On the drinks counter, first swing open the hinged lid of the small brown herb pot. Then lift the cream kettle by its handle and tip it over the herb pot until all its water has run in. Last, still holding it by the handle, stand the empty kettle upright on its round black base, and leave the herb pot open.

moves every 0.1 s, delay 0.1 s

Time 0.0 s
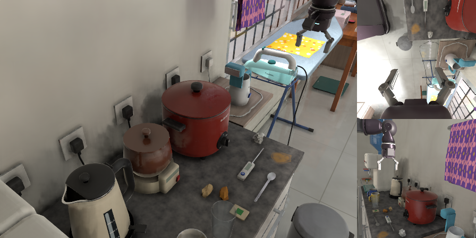C537 R600595466500600500420500560070e613546444

hold
R498500498500501500500
R495500496500503500500
R490500492500505500500
R485500488500507500500
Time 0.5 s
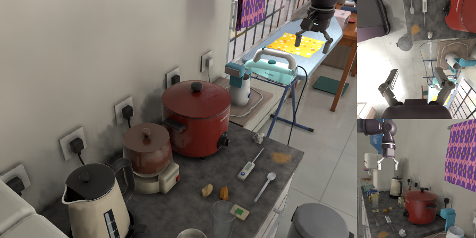C537 R597595464500600500422500563070e611546442

R479500484500509500500
R475500480500512500500
R471500477500514500500
R467500474500516500500
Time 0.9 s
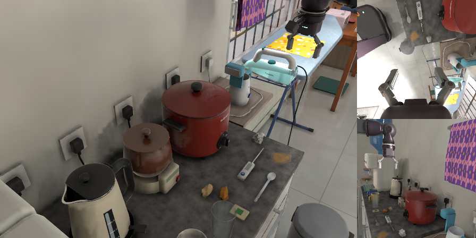C537 R587594455501600500435500576070e602546435

R464500472500517500500
R464500472500517500500
R465500473500517501500
R465500473500517501500
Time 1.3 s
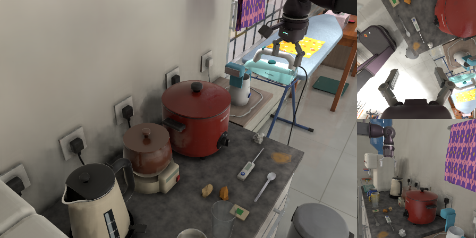C537 R571595443500600500457500590070e588546424

R465500472499517500500
R465500472499517500500
R464500472500517500500
R465500472500517501500
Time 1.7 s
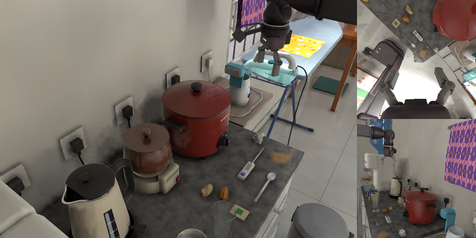C537 R555594431501600500482500598070e574546414

R465500473500517501500
R465500473500517500500
R465500472499517500500
R465500472499517500500
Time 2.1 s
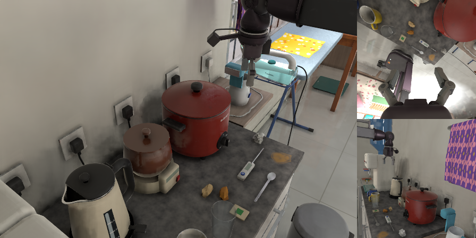C537 R539595419500600500508500600070e560546403

R465500472500517500500
R464500472500517501500
R464500472500517501500
R465500473500517500500
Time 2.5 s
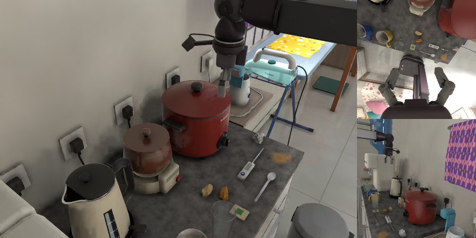C537 R523594406500600500534500594070e545546393

R467500475500516500500
R470500476500515500500
R475500479499513500500
R480500484499510501500
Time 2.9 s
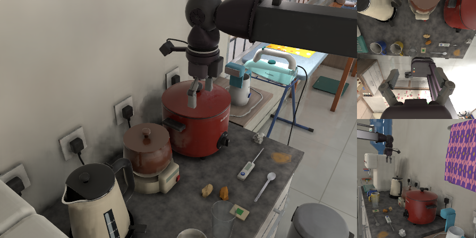C537 R510594396501600500555499584070e533546384

R484500488500507501500
R489500492500505500500
R494500496500503500500
hold
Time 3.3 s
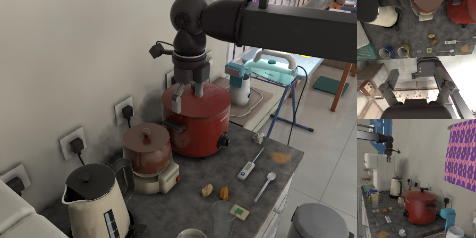C537 R505595392500600500562500579070e528546381

hold
hold
R500501499
R500505499e500505500
R500510500e500510500
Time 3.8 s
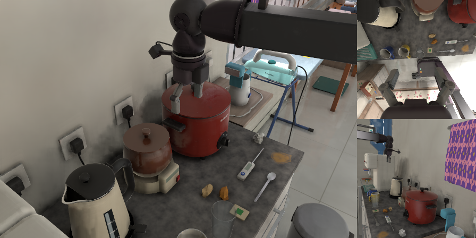C537 R505595392500600500562500579070e528547381

R500515500e500515500
R500519500e500519500
R500523500e500521500
R500527500e500522500
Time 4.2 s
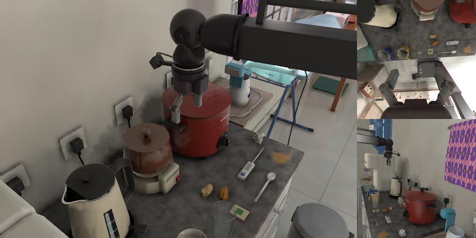C537 R505603392500600500562500579070e528555381

R500528500e500522500
R500527500e500521500
R500528499e500521500
R500527499e500521500
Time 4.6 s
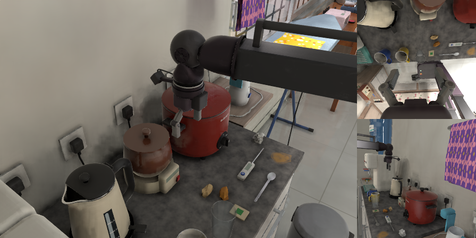C537 R505613392500600500562500579070e528565381

R500529500e500521500
R500528500e500521501
R500528500e500521500
R499528500e499521500
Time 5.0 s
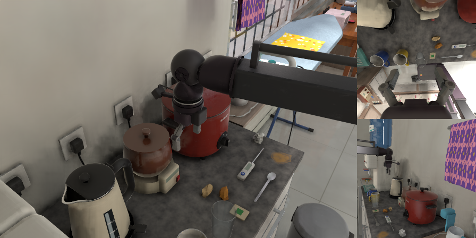C537 R505623392500600500562500579070e528575381

R499528500e499521500
R500529500e500521500
R500528499e500521500
R500528499e500521500
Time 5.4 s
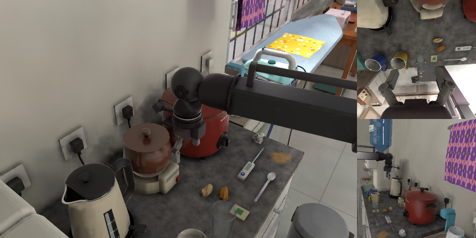C537 R505633392500600500562500579070e528585381

R500528500e500521500
R500528500e500521501
R500527500e500521500
R500527500e500521500
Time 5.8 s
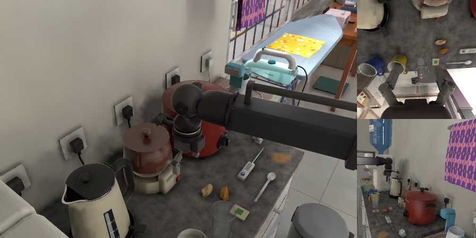C537 R505643392500600500562500579070e528595381

R500526500e500521500
R500522500e500521500
R500516500e500516500
R500508500e500508500
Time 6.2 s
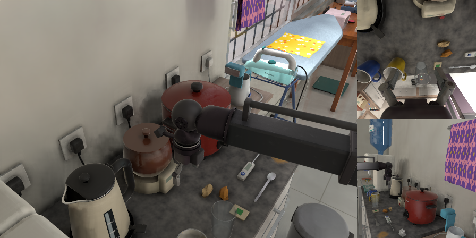C537 R505652392500600500562500579070e528604381

hold
hold
R499499501500499501480
R498500503501497503500
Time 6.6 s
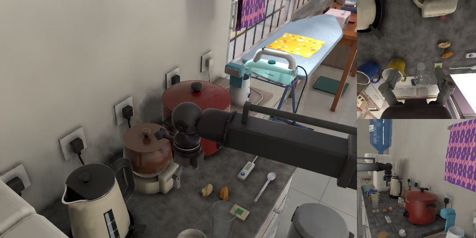C537 R505653392499600500561500579070e528604381

R497500506502495505500
R495499509503493507500
R494498512504491509500
R493497514504490511500
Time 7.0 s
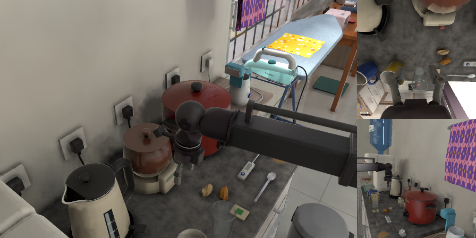C537 R503653396489599504552503585050e531604383

R492496515505489513500
R491494515505488513500
R492493515505488513500
R492492516505488513500
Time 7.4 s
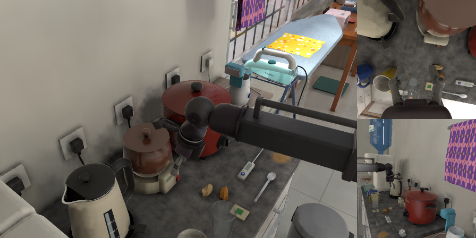C537 R499650403469595507536505593050e537604387

R492491516505488513500
R491490515505488513500
R491489515505489513500
R492488516505489513500
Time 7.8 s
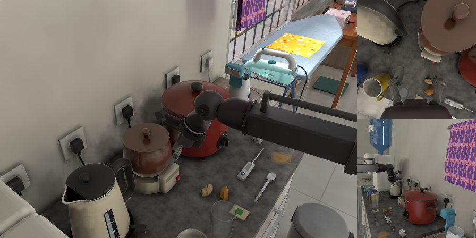C537 R495646410450586506517503598050e542604394

R491488517504488513500
R489488519503488512500
R486489522502488510500
R484489524501487509500
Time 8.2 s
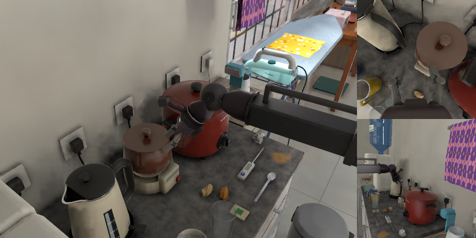C537 R490641418435576499498499600050e543604404

R483491527500487507500
R482492527499488506500
R484493523499490505500
R488494518499492503500
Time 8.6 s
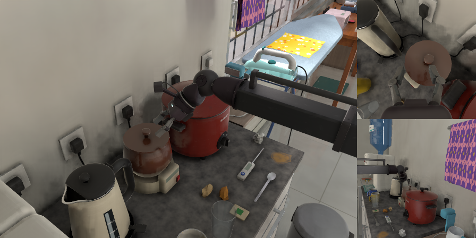C537 R483638430429569486480499598050e538604421

R492496513499494502500
R494498509499496502500
R497499504
hold
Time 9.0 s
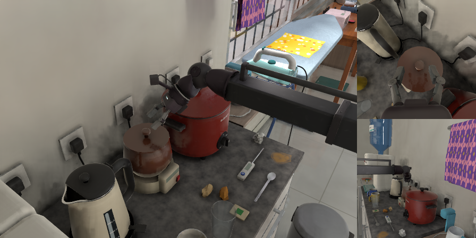C537 R480637434428567481474500597050e535604428

hold
hold
R498503500500500498494
R497506500501501495500
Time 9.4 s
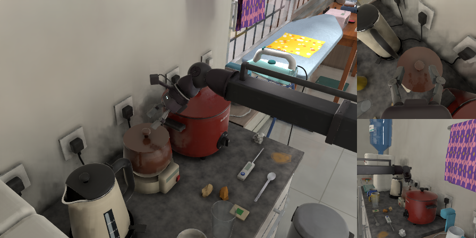C537 R480637434429568481474500597049e535604428

R496510500502501492500
R495513500503501489500
R493515500503502487500
R493515500503502486500
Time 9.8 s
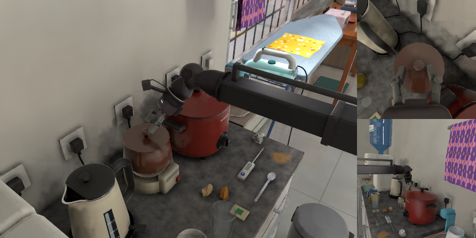C537 R478642434440578485476500597044e528604426

R493513500503501486500
R494511500503501488500
R496508500503501491500
R497505500502501494500
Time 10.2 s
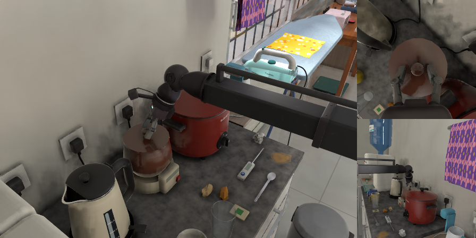C537 R475647434454588490478500598044e518604425

hold
R500501499500500499500
hold
R500500500500500500478
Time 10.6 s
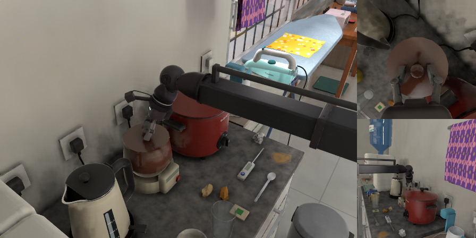C537 R475648434457590490478500598044e517604424

hold
hold
hold
hold
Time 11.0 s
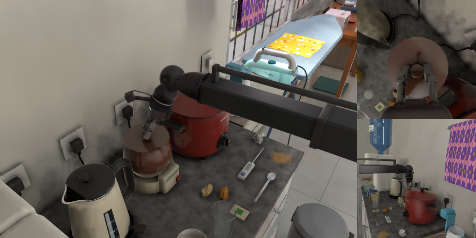C537 R475648434457590491479500598025e517604424

R500500498500500500493
hold
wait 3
R499499499499500500500
R499498499497500501500
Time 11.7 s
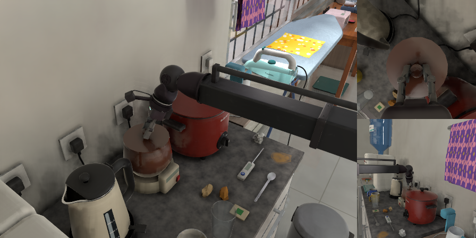C537 R475648434457590491479500598025e517604424

R498496500494500503500
R497493500491500505500
R496491501487502506500
R494489502485503506504
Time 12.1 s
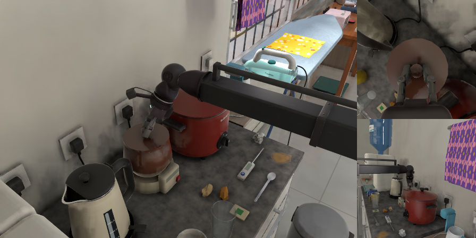C537 R475646435452586482479509597025e519604430

R493487504484504506500
R491487505483505504500
R490488505483506502500
R489489506484507501500
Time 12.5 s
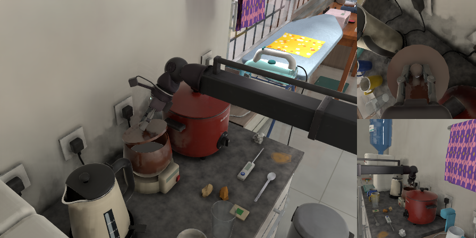C537 R472641437445576465484532593025e518604440

R488490507485507500500
R487491508485508498500
R487492508485508496500
R486493509485509495500
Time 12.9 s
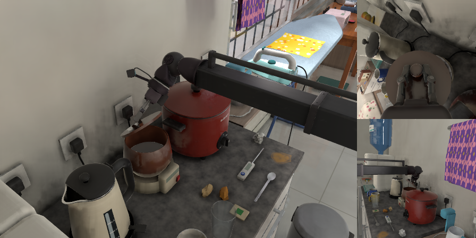C537 R468637440443568454496554584025e515604447

R486495509487509494500
R487497508489507494500
R490498506492505495500
R492499504495504497500
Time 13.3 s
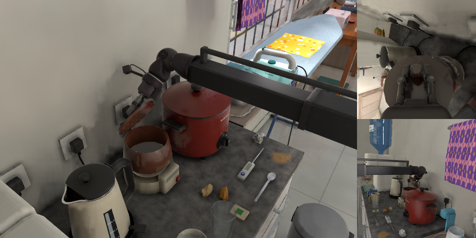C537 R463635444443564448511569572025e510604453

R495500503497502498500
R497500501499501499500
hold
hold
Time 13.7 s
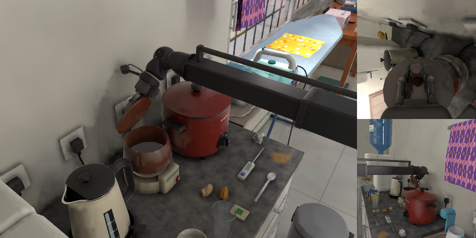C537 R462635445443563447514571569025e509604454

R498500500501500500519
hold
hold
hold
